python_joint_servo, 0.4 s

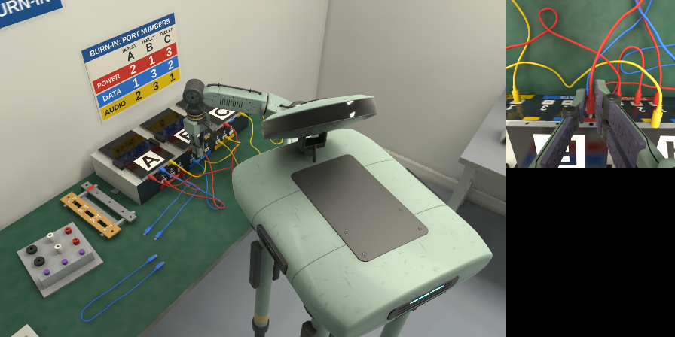R joints 42 106 -77 99 109 -100 35, 707 89 125, -1 0 -100, -43 90 1, 10. Torso joints 594. Base. Camera -450 467 1125, 66 -34 -67, -45 -89 1
arm.servo_j([0.727, 1.856, -1.350, 1.723, 1.898, -1.738, 0.607])
arm.gripper.move(0.010)
torso.move(0.594)
base.move(0.000, 0.000, 0.000)

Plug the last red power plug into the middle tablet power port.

arm.servo_j([0.697, 1.847, -1.368, 1.693, 1.875, -1.730, 0.597])
arm.gripper.move(0.000)
